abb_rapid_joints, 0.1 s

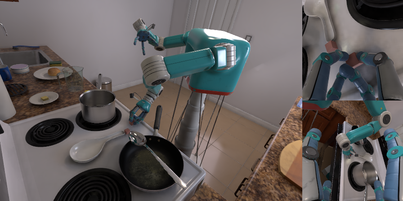R joints 56 39 -28 101 122 -77 43, 392 -50 344, -33 86 -39, 93 36 2, 126, tips 0 -73 123, 72 0 123, 0 72 123, -72 0 123. L joints 76 41 -115 115 -140 98 68, 408 310 16, 47 60 -65, 79 -62 0, 19, tips 0 19 124, 18 0 123, 0 -14 126, 15 0 95. Torso joints 575. Camera 334 965 551, -1 -86 -52, -99 -5 10
T_ROB_R: MoveAbsJ [56.2,39.3,-28.3,100.7,121.6,-76.7,43.1], vmax, fine, tool0;
T_ROB_R: g_MoveTo 126.1;
T_ROB_R: Set_thumb [0.0,-72.5,123.2];
T_ROB_R: Set_index [72.4,0.0,123.3];
T_ROB_R: Set_middle [0.0,72.4,123.3];
T_ROB_R: Set_ring [-72.4,0.0,123.3];
T_ROB_L: MoveAbsJ [75.7,41.1,-114.8,115.2,-140.4,98.3,68.4], vmax, fine, tool0;
T_ROB_L: g_MoveTo 19.3;
T_ROB_L: Set_thumb [0.0,19.0,123.9];
T_ROB_L: Set_index [18.4,0.0,123.1];
T_ROB_L: Set_middle [0.0,-13.8,125.5];
T_ROB_L: Set_ring [14.8,0.0,94.6];
Set_torso [574.8];

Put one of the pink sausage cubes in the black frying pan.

T_ROB_L: MoveAbsJ [75.8,41.3,-114.8,115.3,-140.4,98.3,68.4], vmax, fine, tool0;
T_ROB_L: g_MoveTo 3.6;
T_ROB_L: Set_thumb [0.0,7.1,117.9];
T_ROB_L: Set_index [18.7,0.0,123.3];
T_ROB_L: Set_middle [0.0,-4.0,121.5];
T_ROB_L: Set_ring [14.7,0.0,95.5];
